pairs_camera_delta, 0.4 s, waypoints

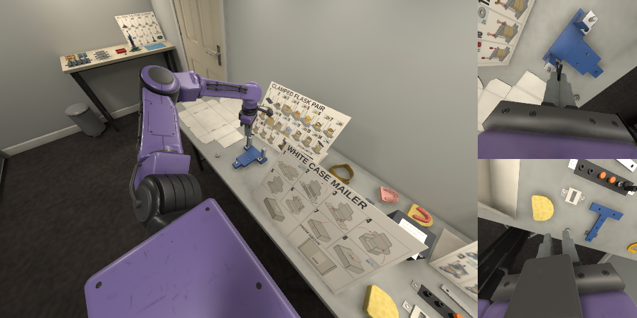R 469 354 306, 0 61 79, 92 31 -24, 20. L 46 -129 788, 0 62 78, -39 72 -57, 4. Base. Head 52 52. Camera 671, 0 -62 -79

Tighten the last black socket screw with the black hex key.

R: position x=+0 y=+0 z=+0 | L: position x=+0 y=+4 z=+5 rotation rx=+0.2 ry=+0.2 rz=+0.2 grip=-4 | head pan=-0.1 tilt=+0.0
